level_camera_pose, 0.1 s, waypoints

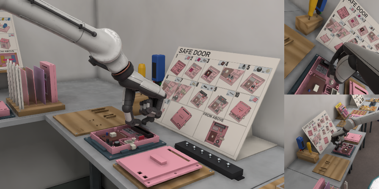R 1 331 894, -1 100 0, 83 1 55, 0, tips 24 54 154, 26 79 157, 10 63 92, -14 60 81, -31 58 74. Base. Camera 362, 0 25 97, 100 -1 0
R500583473499600500583501555000t500500500i500500500m500500500r500500500l500500500 B500500500

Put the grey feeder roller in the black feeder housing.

R500583473499600501583500556001t501504498i501496497r500500501 B500501500
